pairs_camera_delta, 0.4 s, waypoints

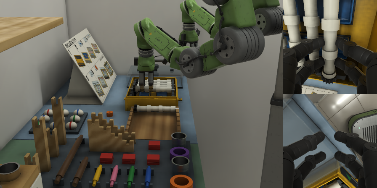R 233 -173 1626, 2 94 34, 75 22 -63, 14, tips 18 -15 147, 18 15 147, -18 15 146, -18 -15 146. L 23 -29 1370, 3 86 51, -7 51 -86, 14, tips 19 15 146, 18 -15 147, -18 -15 146, -18 15 146. Base. Camera 1363, -2 -94 -34

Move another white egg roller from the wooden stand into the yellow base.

R: position x=+0 y=+0 z=+0 grip=+1 thumb thumb_x=+0 thumb_y=+0 thumb_z=+0 index index_x=+0 index_y=+1 index_z=+0 middle middle_x=+0 middle_y=+0 middle_z=+0 ring ring_x=+0 ring_y=+0 ring_z=+0 | L: position x=+0 y=+17 z=+6 rotation rx=+0.1 ry=+0.0 rz=+0.1 grip=-14 thumb thumb_x=+0 thumb_y=-11 thumb_z=-4 index index_x=+0 index_y=+17 index_z=-7 middle middle_x=+0 middle_y=+15 middle_z=-6 ring ring_x=+0 ring_y=-16 ring_z=-6 | base forward=+0 left=+0 turn_left=+0.0
